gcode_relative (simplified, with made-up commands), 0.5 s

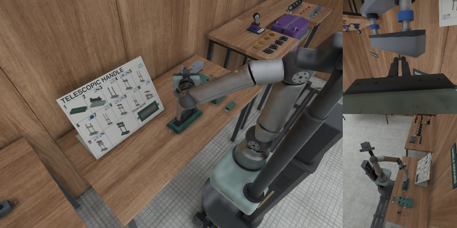R 456 44 1080, 71 -70 -7, 71 71 0, 8. Base. Camera -45 653 1633, 46 -49 -74, -72 -69 0

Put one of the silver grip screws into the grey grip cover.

G91 G1 X0.0 Y-0.2 Z-11.9 A0.0 B0.0 C0.0 S0.1
